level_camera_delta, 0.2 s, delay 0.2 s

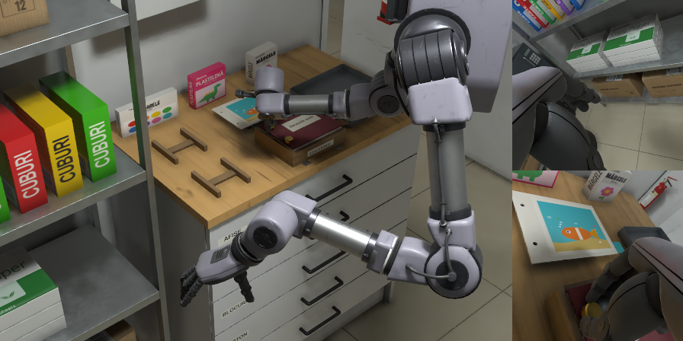R 35 1167 1807, 0 100 0, 18 0 98, 14, tips 16 30 124, 22 60 125, 5 59 126, -11 40 62, -27 37 56. L -74 1060 1041, 0 100 0, 98 0 -19, 96, tips 15 12 123, 26 -105 124, 5 -106 125, -16 -106 122, -40 -102 103. Base. Camera 1239, 0 59 81, 100 0 0

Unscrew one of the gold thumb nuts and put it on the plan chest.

R500501498499397501486t499511497i500494498m500493497r500501495l500501497 L500500500 B500500500
